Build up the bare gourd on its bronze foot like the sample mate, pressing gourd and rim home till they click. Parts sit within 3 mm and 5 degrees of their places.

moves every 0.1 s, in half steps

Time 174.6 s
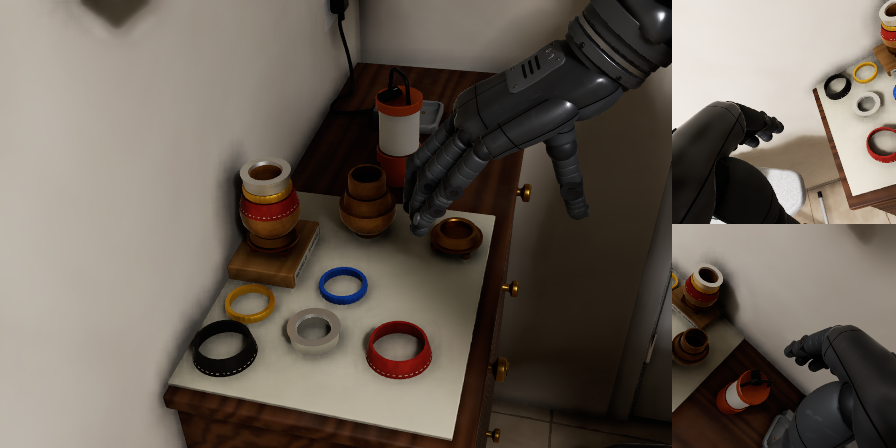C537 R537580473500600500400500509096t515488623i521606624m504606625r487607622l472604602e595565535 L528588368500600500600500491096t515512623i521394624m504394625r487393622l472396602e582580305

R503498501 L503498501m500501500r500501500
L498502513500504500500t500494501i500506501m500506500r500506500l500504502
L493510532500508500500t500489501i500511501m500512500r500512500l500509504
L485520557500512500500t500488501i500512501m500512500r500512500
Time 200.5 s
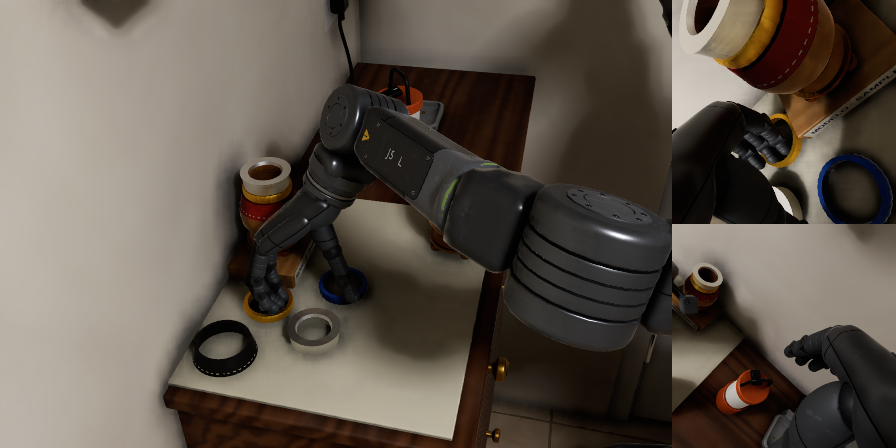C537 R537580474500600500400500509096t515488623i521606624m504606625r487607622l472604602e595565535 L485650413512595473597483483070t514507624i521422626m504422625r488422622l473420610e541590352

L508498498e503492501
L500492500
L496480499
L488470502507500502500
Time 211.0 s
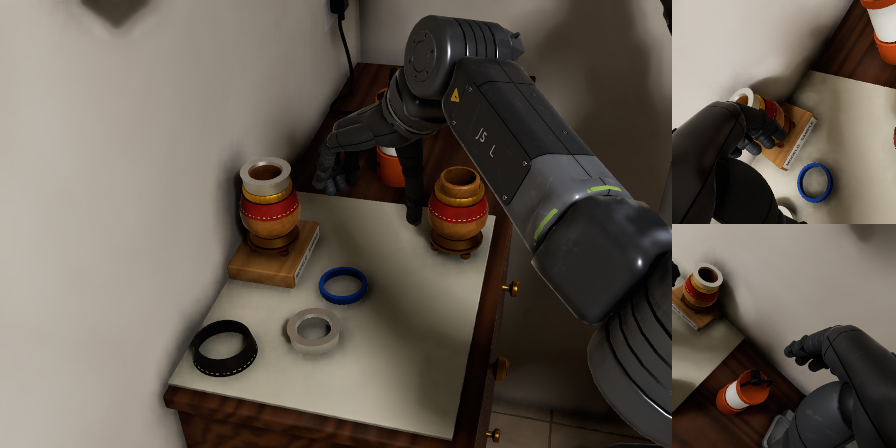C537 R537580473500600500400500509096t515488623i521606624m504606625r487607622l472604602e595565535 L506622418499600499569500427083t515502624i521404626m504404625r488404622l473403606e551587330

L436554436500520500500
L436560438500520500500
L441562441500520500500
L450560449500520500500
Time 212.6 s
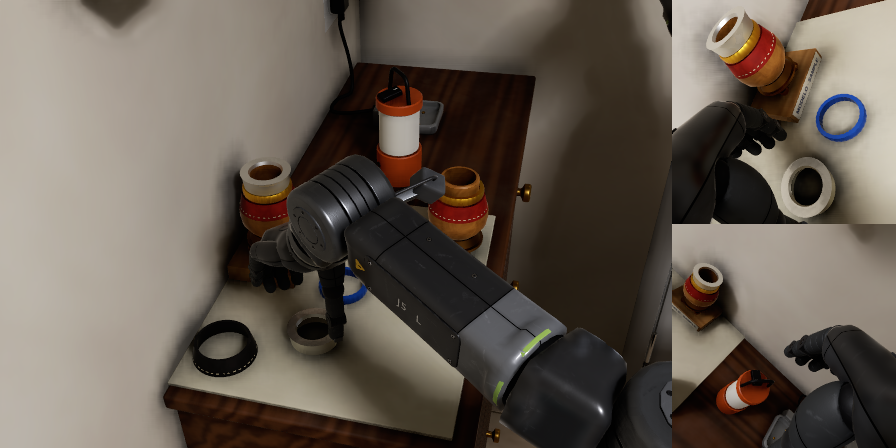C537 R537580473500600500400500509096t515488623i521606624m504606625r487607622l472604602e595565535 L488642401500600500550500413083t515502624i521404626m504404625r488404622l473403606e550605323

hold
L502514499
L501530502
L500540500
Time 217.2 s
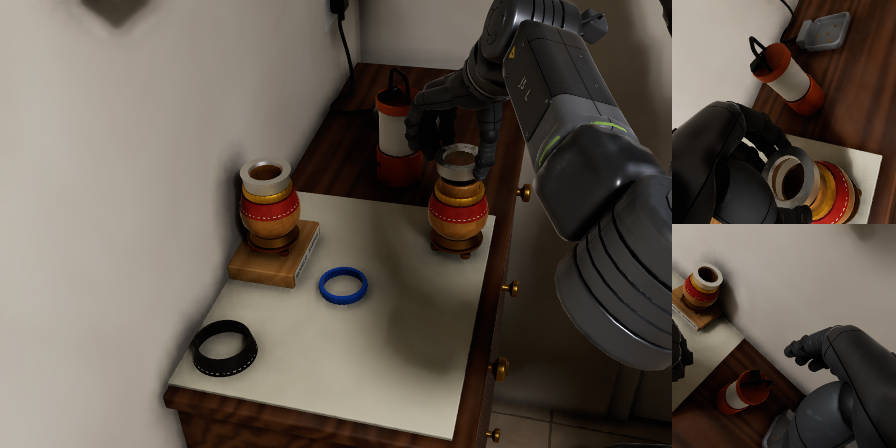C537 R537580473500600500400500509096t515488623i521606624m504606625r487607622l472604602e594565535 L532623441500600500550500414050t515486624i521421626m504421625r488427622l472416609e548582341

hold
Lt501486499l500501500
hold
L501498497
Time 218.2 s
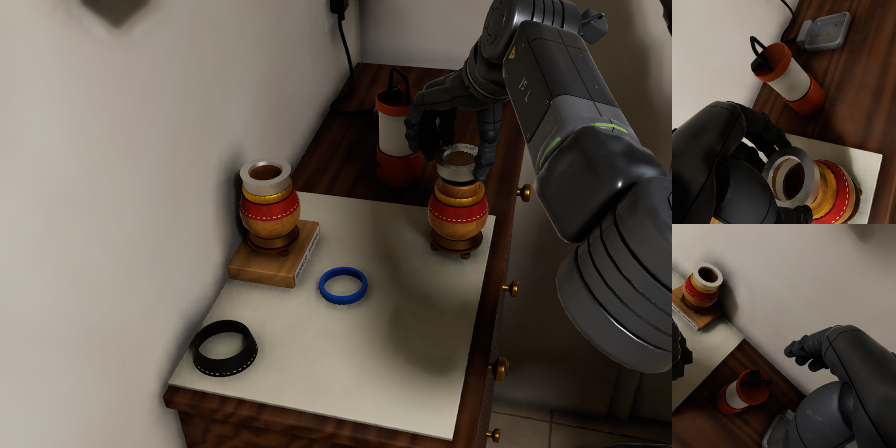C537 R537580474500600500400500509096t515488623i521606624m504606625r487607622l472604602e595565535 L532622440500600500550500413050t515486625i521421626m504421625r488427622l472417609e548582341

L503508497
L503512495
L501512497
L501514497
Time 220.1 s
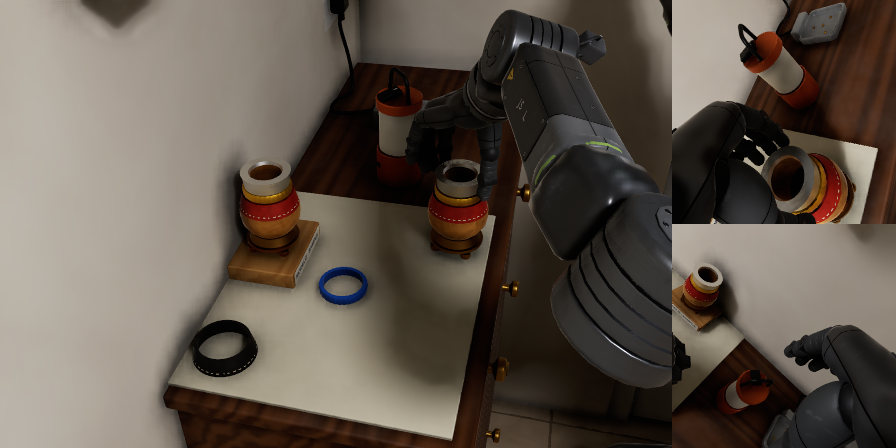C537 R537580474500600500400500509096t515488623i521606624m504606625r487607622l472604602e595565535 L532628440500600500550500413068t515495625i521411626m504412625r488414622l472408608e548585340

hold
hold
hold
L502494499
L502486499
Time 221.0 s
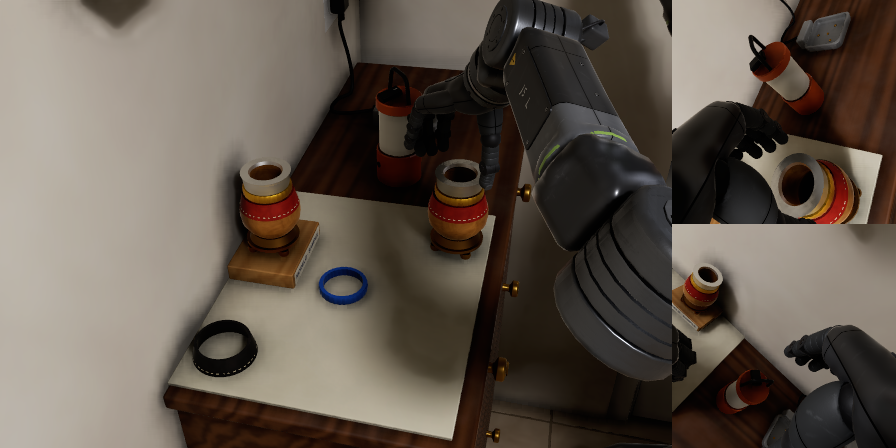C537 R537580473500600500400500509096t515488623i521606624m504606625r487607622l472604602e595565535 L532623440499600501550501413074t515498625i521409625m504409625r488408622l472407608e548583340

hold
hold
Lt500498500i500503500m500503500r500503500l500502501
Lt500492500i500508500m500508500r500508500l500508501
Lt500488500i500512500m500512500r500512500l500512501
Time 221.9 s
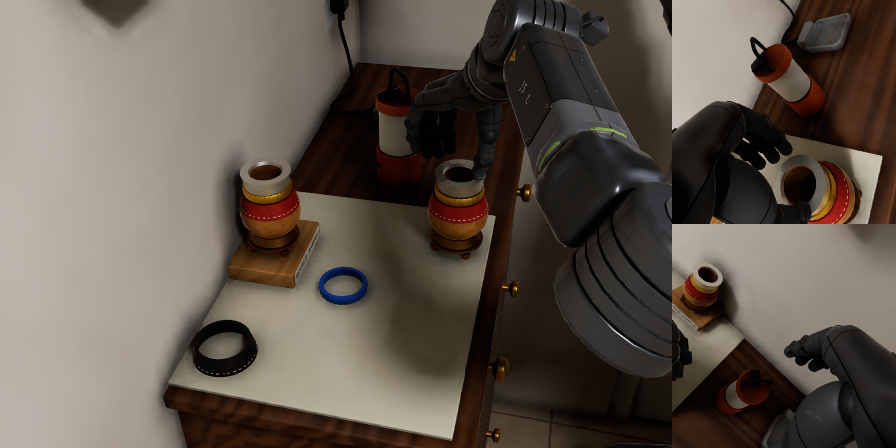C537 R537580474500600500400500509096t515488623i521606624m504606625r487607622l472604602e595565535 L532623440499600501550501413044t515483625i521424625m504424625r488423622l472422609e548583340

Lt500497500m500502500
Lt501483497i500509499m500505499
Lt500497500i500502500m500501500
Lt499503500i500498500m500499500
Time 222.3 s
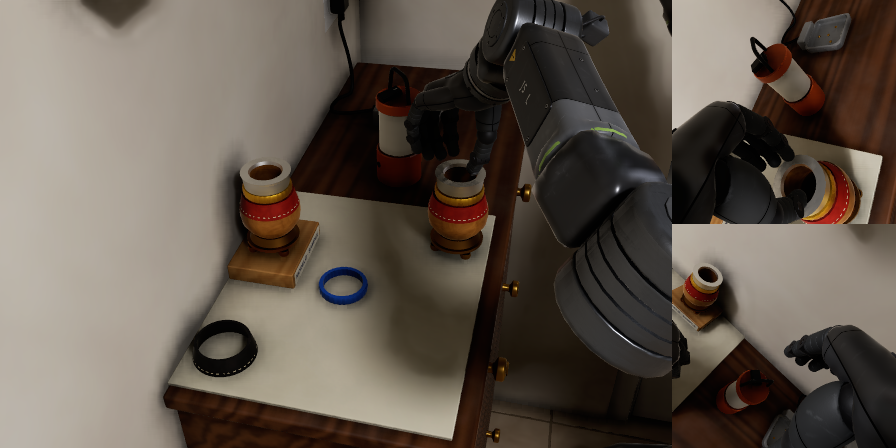C537 R537580474500600500400500509096t515488623i521606624m504606625r487607622l472604602e595565535 L532623440499600501550501413032t516475624i521429625m504427625r488425622l472423609e548583340

L499500498
Lm500499500
L499502498
L501502497
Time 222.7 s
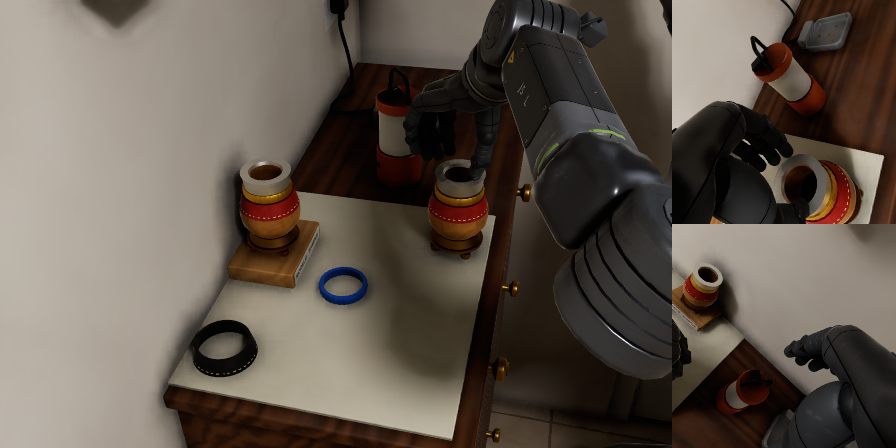C537 R537580474500600500400500509096t515488623i521606624m504606625r487607622l472604602e595565535 L532623440499600501550501413040t515481624i521426625m504425625r488425622l472423609e548583340

L501504497
L502504499
L502510499
L504516499
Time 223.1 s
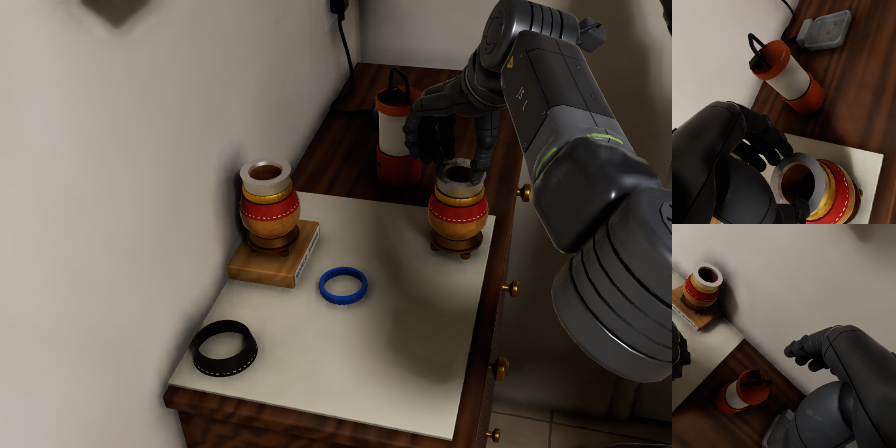C537 R537580474500600500400500509096t515488623i521606624m504606625r487607622l472604602e595565535 L532624440499600501550501413041t515481624i521426625m504425625r488425622l472423609e548584340

L503520497
L501528497e497506499
L501534497
L501540497t501499501
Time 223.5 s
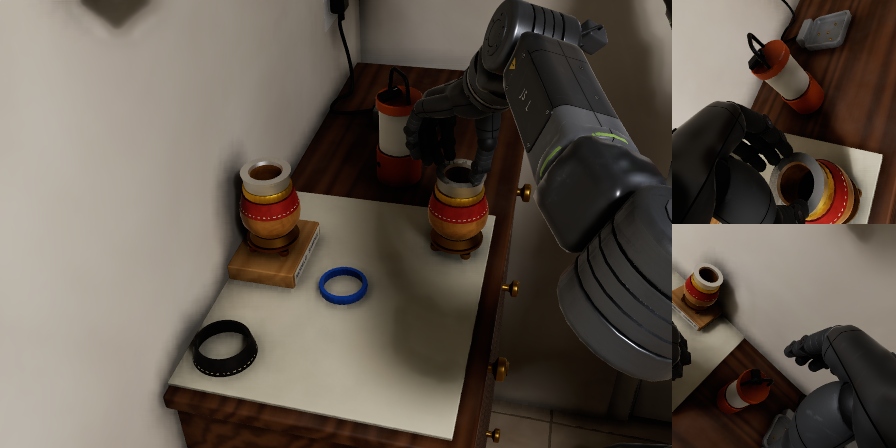C537 R537580473500600500400500509096t515488623i521606624m504606625r487607622l472604602e595565535 L532625440499600501550502414041t514481624i521425625m504425625r488425622l472423609e548584340

L501542497r500502500l500501500
L499540498t502493500i500504500m500502500r500506500l500505500
L497530499
L497518499
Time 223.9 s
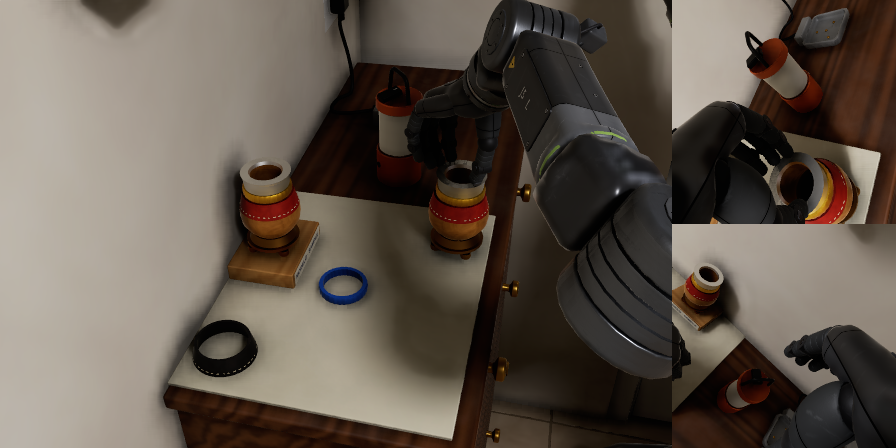C537 R537580473500600500400500509096t515488623i521606624m504606625r487607622l472604602e595565535 L532625440500600500550500414040t514481623i521426626m504425625r488430622l472428609e548584341

L499506498i500504499r500495500l500496500
L501494497t502492499m500503499
L501484497t502491499i500504499m500504499r500502500l500503500
L502478499t501495500i500503500m500503500
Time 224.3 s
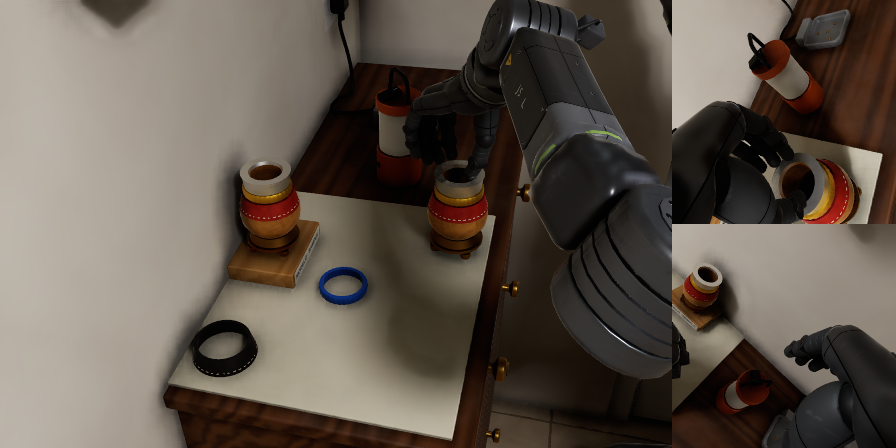C537 R537580474500600500400500509096t515488623i521606624m504606625r487607622l472604602e595565535 L532624440500600500550500413030t515474623i521430625m504427625r488427622l472425609e548584340

Lt500507502i500496501m500498501r500498500l501498500
L504492499r500495500
hold
hold
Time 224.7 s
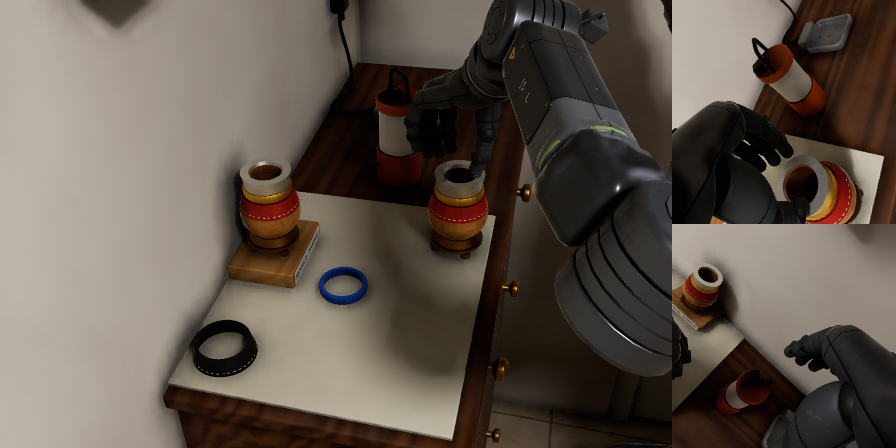C537 R537580474500600500400500509096t515488623i521606624m504606625r487607622l472604602e595565535 L532622440499600501550501413039t515480625i521426626m504426626r488425622l473423609e548583340

hold
hold
L503482484t500504500i500496500m500496500r500497500l500496500
L506466467t500509500i500491500m500491500r500491500l500491500
L509462434t500514500i500486500m500486500r500486500l500487499
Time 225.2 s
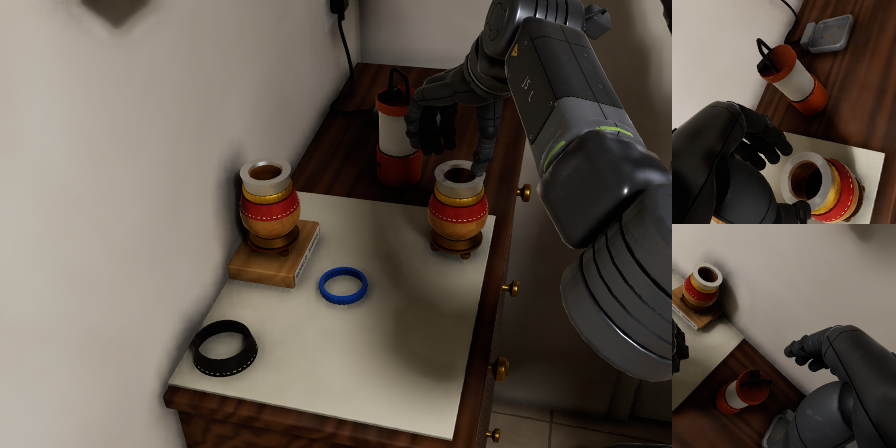C537 R537580474500600500400500509096t515488623i521606624m504606625r487607622l472604602e595565535 L532620439499600501550501413044t515483625i521424626m504423626r488423622l473421609e549582338

L512470406t500517500i500483500m500484500r500483500l500486498
L513480387t500517500i500484500m500484500r500484500l500487496e550520405
L514486386t500511499
L512492404
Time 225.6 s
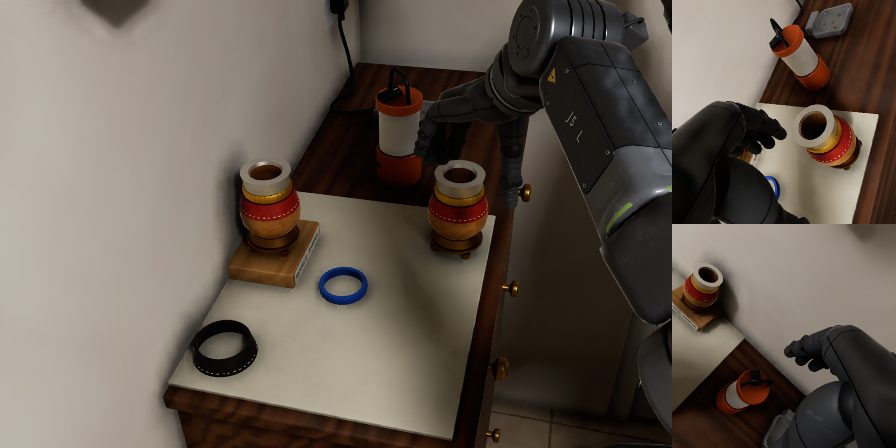C537 R537580473500600500400500509096t515488623i521606624m504606625r487607622l472604602e595565535 L534615418499600501550502414087t515504625i521402626m504402626r488401622l473402606e558586321

L510496432
L505498463
hold
R503498501 L502498499
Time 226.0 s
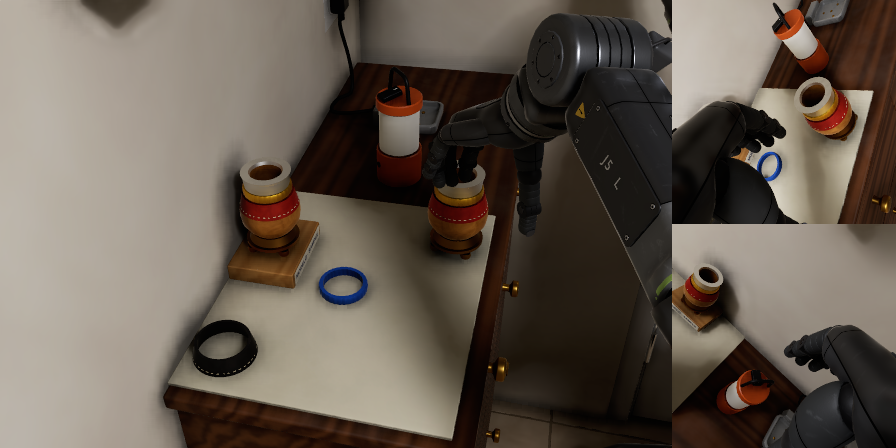C537 R537580473500600500400500509096t515488623i521606624m504606625r487607622l472604602e595565535 L535614408499600501550502413089t515505624i521401626m504401626r488400622l473401605e563590314

hold
hold
hold
hold
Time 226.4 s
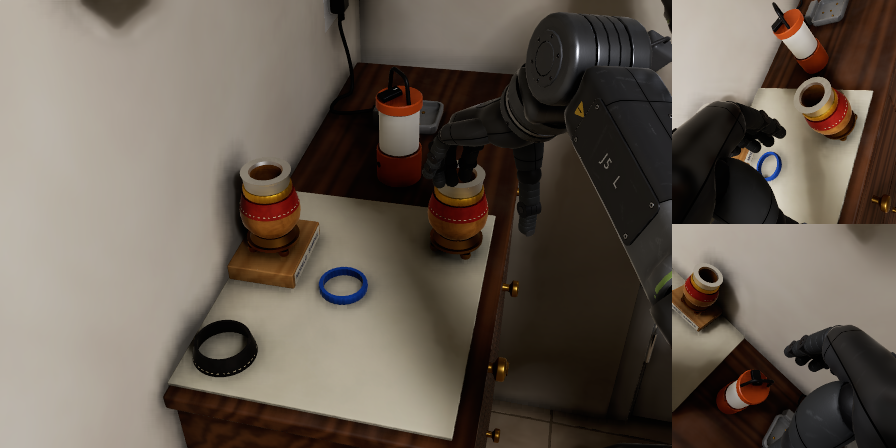C537 R537580473500600500400500509096t515488623i521606624m504606625r487607622l472604602e595565535 L535614408499600501550501413089t515505624i521401626m504401626r488400622l473401605e563590314

L503498501
hold
hold
hold
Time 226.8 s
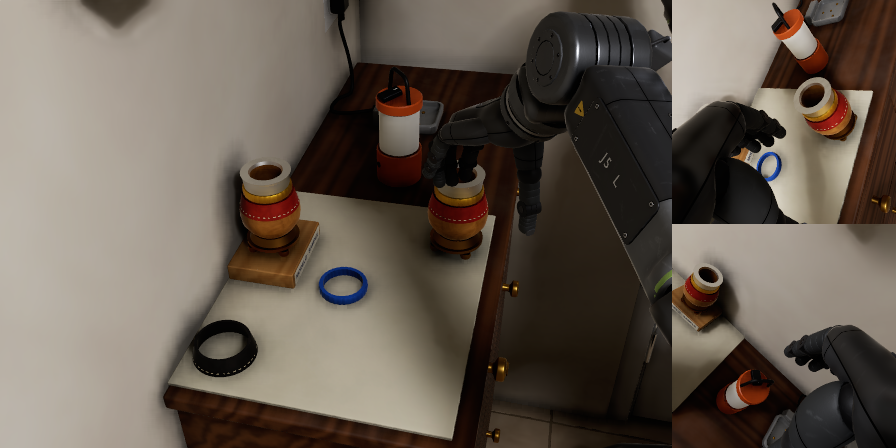C537 R537580473500600500400500509096t515488623i521606624m504606625r487607622l472604602e595565535 L535614409499600501550501413089t515505624i521401626m504401626r488400622l473401605e563589314

done
